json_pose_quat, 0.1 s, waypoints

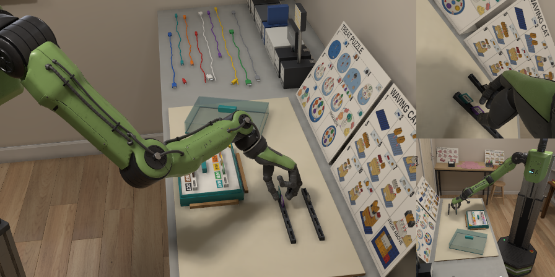R 424 -581 872, -27 -24 -93, 61 -79 2, 17, tips 15 31 125, 24 63 125, 7 63 125, -10 40 66. Base. Camera -589 -1042 1789, 69 46 -55, 53 -85 -5
{"arm": {"position": [0.424, -0.581, 0.872], "rotation": [0.069, 0.931, 0.316, -0.169], "gripper": 0.017, "thumb": [0.015, 0.031, 0.125], "index": [0.024, 0.063, 0.125], "middle": [0.007, 0.063, 0.125], "ring": [-0.010, 0.040, 0.066]}, "base": [0.000, 0.000, 0.000]}

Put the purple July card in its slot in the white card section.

{"arm": {"position": [0.424, -0.581, 0.863], "rotation": [0.067, 0.931, 0.317, -0.166], "gripper": 0.016, "thumb": [0.015, 0.031, 0.124], "index": [0.024, 0.062, 0.125], "middle": [0.006, 0.062, 0.125]}, "base": [0.000, 0.000, -0.001]}
